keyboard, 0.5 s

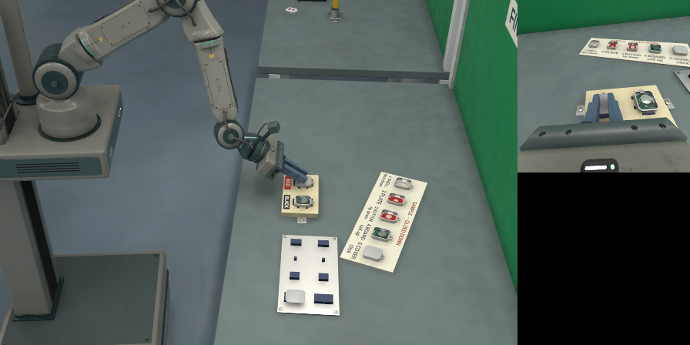R 109 1058 1411, 84 55 -6, -8 0 -100, 14. Camera 1101, 0 60 80, 100 0 0

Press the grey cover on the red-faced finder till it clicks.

> f9
